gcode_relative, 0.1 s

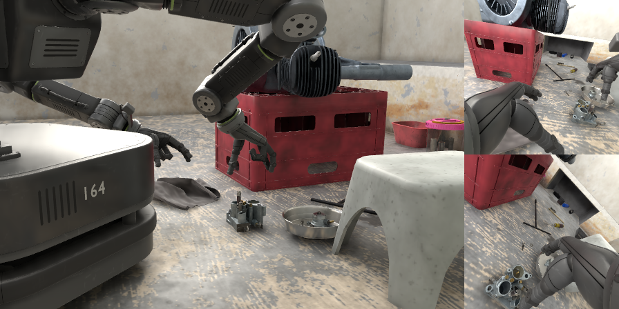R 455 -257 138, 0 0 -100, 77 -64 0, 81, tips 12 -10 103, 20 89 104, 5 89 105, -9 34 55, -18 33 50. L 444 -45 136, -15 -73 -67, -98 21 -1, 81, tips 13 11 103, 20 -89 104, 5 -90 105, -8 -34 55, -18 -33 50. Camera -521 -758 409, 85 48 -21, 49 -87 0

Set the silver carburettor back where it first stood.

T1 G91 G1 X-1.0 Y-3.0 Z6.5 A0.0 B0.0 C2.3 S80.6
